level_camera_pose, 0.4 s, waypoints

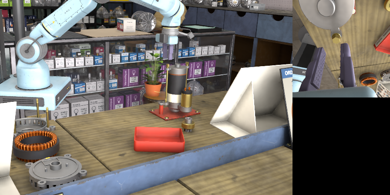R 104 270 1471, 1 100 -2, 54 -2 -84, 26. Base. Camera 527, 1 29 96, 100 -3 0
R526567618501600498554498416026 B500500500

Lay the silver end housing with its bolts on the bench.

R527566619508599486593487464026
